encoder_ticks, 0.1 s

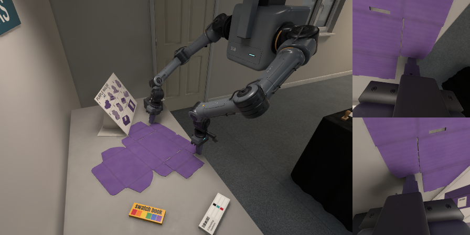R joints 31 43 -57 79 -49 -40 -16, 497 -312 19, 25 -4 -97, 91 36 22, 0. L joints 63 18 -114 88 -58 -24 88, 353 82 14, 0 1 -100, -94 -34 0, 0. Torso joints 547. Base. Camera 825 726 760, -38 -75 -55, -90 44 2
2405,2537,1399,2941,1490,1598,1866,0,2769,2250,752,3048,1394,1773,3054,0,547,0,0,2048

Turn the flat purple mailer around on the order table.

2368,2531,1423,2996,1427,1549,1993,0,2791,2294,725,3070,1429,1792,2965,0,547,0,0,2048
